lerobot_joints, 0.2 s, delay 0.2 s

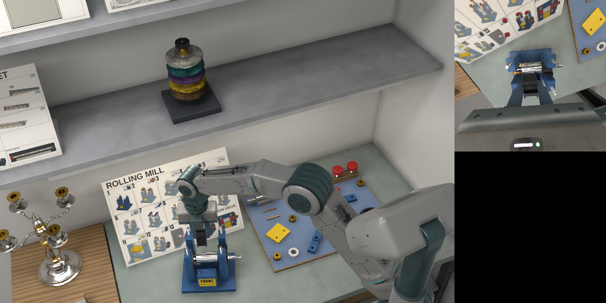R joints -40 39 1 79 -1 63 60, 510 388 203, -1 0 -100, -32 -95 1, 29. Torso joints 579. Base. Camera -442 552 1417, 71 -20 -68, -33 -94 -6
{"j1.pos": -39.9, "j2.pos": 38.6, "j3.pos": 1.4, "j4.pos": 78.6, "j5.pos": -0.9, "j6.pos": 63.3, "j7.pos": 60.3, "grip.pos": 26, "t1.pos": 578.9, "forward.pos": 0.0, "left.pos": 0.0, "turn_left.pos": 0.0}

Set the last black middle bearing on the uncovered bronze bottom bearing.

{"j1.pos": -41.8, "j2.pos": 44.9, "j3.pos": 1.5, "j4.pos": 68.0, "j5.pos": -1.0, "j6.pos": 67.4, "j7.pos": 62.2, "grip.pos": 17, "t1.pos": 579.0, "forward.pos": 0.0, "left.pos": 0.0, "turn_left.pos": 0.0}
